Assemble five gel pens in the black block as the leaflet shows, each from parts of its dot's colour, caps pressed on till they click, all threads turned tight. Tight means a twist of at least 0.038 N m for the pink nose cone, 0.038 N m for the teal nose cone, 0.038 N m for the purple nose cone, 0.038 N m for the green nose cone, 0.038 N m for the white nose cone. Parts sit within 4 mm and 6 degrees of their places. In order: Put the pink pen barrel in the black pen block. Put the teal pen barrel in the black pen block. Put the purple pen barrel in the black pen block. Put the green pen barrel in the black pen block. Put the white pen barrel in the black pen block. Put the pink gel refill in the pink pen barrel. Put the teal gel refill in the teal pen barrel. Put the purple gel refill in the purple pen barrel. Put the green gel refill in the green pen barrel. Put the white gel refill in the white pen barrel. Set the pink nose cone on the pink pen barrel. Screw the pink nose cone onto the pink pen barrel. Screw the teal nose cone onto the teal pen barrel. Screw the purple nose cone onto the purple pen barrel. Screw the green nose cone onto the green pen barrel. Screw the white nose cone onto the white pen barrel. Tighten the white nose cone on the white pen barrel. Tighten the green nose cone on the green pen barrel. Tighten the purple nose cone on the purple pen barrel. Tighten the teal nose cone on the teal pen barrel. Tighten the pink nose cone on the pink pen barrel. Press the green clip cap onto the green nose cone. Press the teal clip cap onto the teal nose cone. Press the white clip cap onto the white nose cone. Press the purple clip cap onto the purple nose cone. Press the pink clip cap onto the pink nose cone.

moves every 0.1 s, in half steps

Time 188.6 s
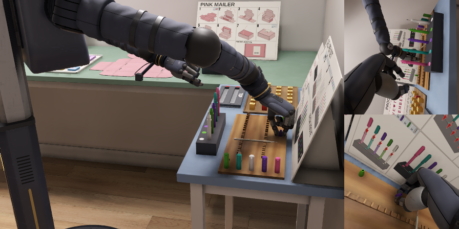C523 R580649554503600500595497468000t515535625i517555626m506544570r490540562l479539556e516565501 L519622602577564498471537588009t515470624i515437625m506456574r490460566l479461560e426589686

hold
R500500500500494500500m500500497r500501497l500500498
R497490499500468500500
R494474500500442500500
R477454502499432498500t502510497m500500497r500501498l500501498
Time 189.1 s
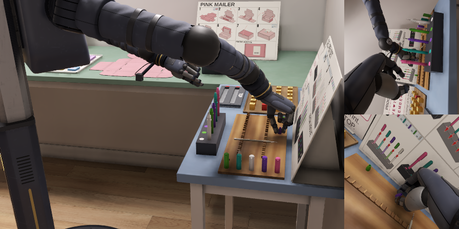C523 R580647555503600500600498491000t514535625i517555626m506544566r490540559l479540553e514563495 L519622602576564498471537588009t515470624i515437625m506456574r490460566l479461560e426589686

R457442504499430498500e473454427
R439440506502428499500e469450428
R427440508502428499500t503510497m500501498r500501499l500501499
R420442509500428500500
R420446509501428502500
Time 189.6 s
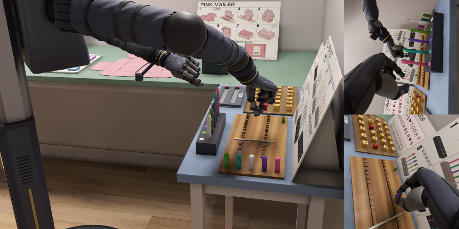C523 R561629556503600502579496561000t515535625i517556626m506545563r490542557l478542551e506551477 L519622602577564498471537588009t515470624i515437625m506456574r490460566l479461560e427589686

R420448509501430502500r499501499
R421450510500432500500
R419450511501430502500
R417452510501428502500
R421456510503428501500
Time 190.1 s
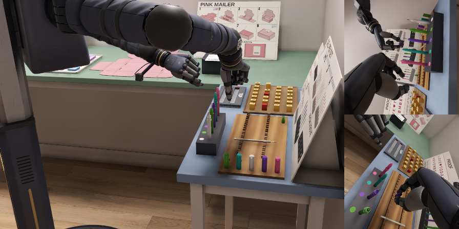C523 R539616559502600503525496597000t515535625i517556626m506545563r490543556l478542551e497546467 L519622602577564498471537588009t515470624i515437625m506456574r490460566l479461560e427589686

R429464510501428502500
R448476508499428503500e515496512
R466488505501430502500e525494523
R482500504501454504500
R494510502
